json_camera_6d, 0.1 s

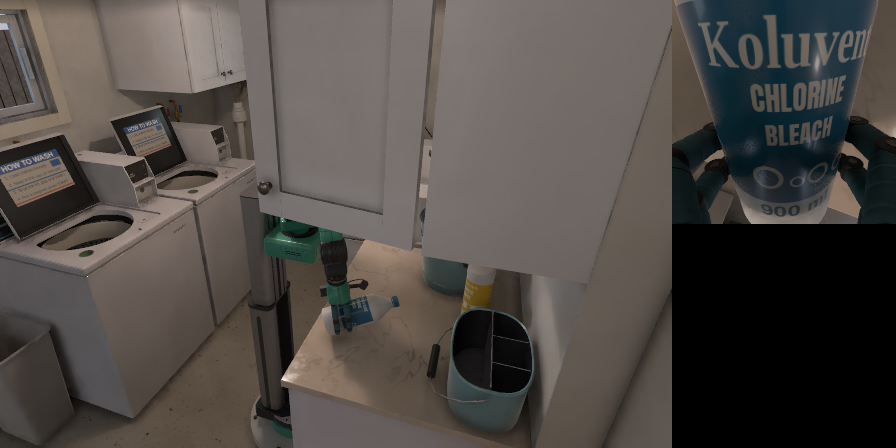R 18 297 1275, 10 88 47, 10 46 -88, 69, tips 18 -44 146, 18 41 146, -18 44 146, -18 -45 146. Camera 909, -1 -89 -45
{"arm": {"position": [0.018, 0.297, 1.275], "rotation": [0.990, -0.132, 0.040, 0.096, 0.458, -0.884], "gripper": 0.069, "thumb": [0.018, -0.044, 0.146], "index": [0.018, 0.041, 0.146], "middle": [-0.018, 0.044, 0.146], "ring": [-0.018, -0.045, 0.146]}}

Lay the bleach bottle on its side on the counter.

{"arm": {"position": [0.005, 0.311, 1.262], "rotation": [0.994, 0.018, 0.107, 0.087, 0.454, -0.887], "gripper": 0.054, "thumb": [0.018, -0.011, 0.139], "index": [0.018, -0.011, 0.126], "middle": [-0.018, -0.009, 0.128], "ring": [-0.018, 0.009, 0.128]}}
